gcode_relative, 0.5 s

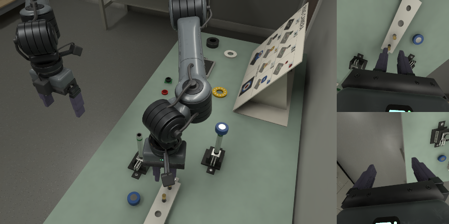R 385 71 1048, 0 0 -100, 0 100 0, 94. L 430 390 959, -1 0 -100, 28 -96 0, 27. Base. Camera 761 533 1563, -65 -26 -72, -38 92 0

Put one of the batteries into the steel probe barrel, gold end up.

T2 G91 G1 X-8.6 Y6.8 Z-23.4 A0.3 B-0.1 C4.9 S27.3
